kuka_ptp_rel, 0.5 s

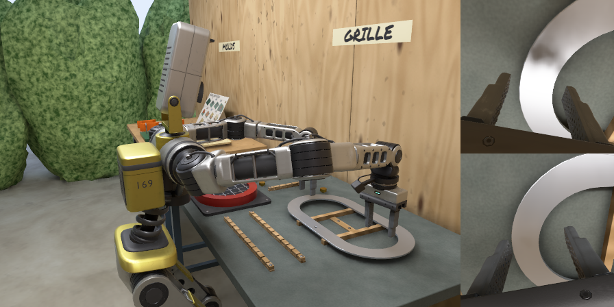R joints 114 52 -124 75 -72 80 7, 511 -378 95, 0 0 -100, -18 98 0, 60. L joints 91 7 -96 56 -85 86 49, 552 35 56, 0 0 -100, 0 -100 0, 60. Torso joints 344. Base. Camera -191 -1062 569, 35 90 -27, 93 -37 -4

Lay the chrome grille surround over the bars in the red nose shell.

R: PTP_REL {A1 -9.00, A2 -7.04, A3 0.90, A4 -16.60, A5 2.81, A6 -2.65, A7 0.26}
L: PTP_REL {A1 0.00, A2 0.02, A3 0.00, A4 0.05, A5 -0.01, A6 0.00, A7 0.03}
